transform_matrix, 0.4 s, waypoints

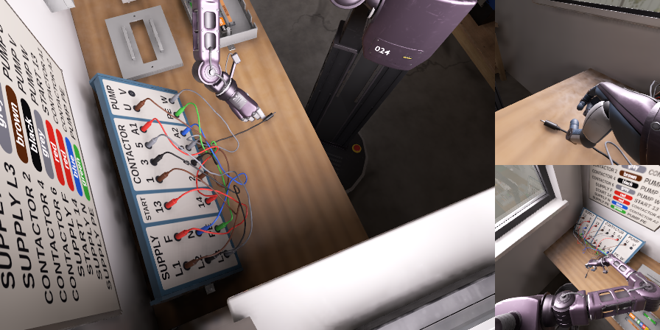R 268 -293 87, -33 32 -89, 55 83 10, 10, tips 14 24 90, 14 55 91, 5 36 63, -8 34 56, -18 32 50. Base. Camera 750 -201 958, -33 -7 -94, -32 95 4
matrix: -0.768 0.549 -0.329 0.268 0.454 0.830 0.324 -0.293 0.451 0.100 -0.887 0.087; gripper: 0.010; thumb: 0.014 0.024 0.090; index: 0.014 0.055 0.091; middle: 0.005 0.036 0.063; ring: -0.008 0.034 0.056; little: -0.018 0.032 0.050
base: 0.000 0.000 0.000

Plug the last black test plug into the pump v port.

matrix: -0.746 0.547 -0.380 0.237 0.437 0.832 0.341 -0.260 0.503 0.089 -0.860 0.000; index: 0.014 0.056 0.091; ring: -0.008 0.034 0.055; little: -0.017 0.032 0.050
